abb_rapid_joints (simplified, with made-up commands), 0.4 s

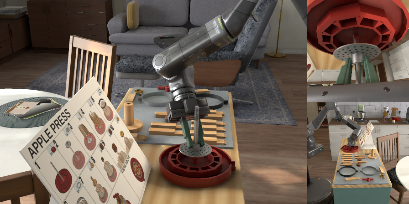R joints -17 54 70 36 86 44, 495 218 82, -55 44 -71, -63 -77 1, 22. Torso joints 506. Base. Camera 33 1027 561, 56 -75 -36, -80 -59 -1
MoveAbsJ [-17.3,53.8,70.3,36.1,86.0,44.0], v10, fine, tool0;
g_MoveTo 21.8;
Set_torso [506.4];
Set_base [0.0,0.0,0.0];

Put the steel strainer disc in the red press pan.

MoveAbsJ [-17.3,58.1,70.4,36.4,82.3,41.5], v150, fine, tool0;
g_MoveTo 0.0;
